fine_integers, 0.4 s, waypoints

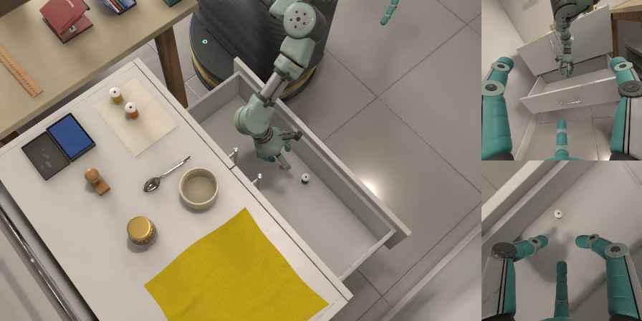R 552 -386 199, 33 26 -91, 32 -93 -15, 47, tips 0 -32 146, 27 16 146, -27 16 146. L 431 86 439, 17 -98 -7, -98 -17 13, 142, tips 0 82 147, 71 -41 147, -71 -41 147. Camera 906 -859 1590, -28 25 -93, 65 76 0
55231,-38550,19896,-28403,-4307,-5503,4690,0,-3173,14625,2707,1609,14623,-2692,1560,14616,43072,8636,43860,14378,-10683,12032,14210,0,8202,14656,7111,-4103,14652,-7110,-4105,14652

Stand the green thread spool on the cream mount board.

61492,-32444,6292,-27137,-7890,-5315,4671,0,-3181,14623,2807,1609,14623,-2792,1659,14616,43066,8652,43862,14371,-10689,12048,14210,0,8202,14656,7111,-4104,14652,-7110,-4105,14652
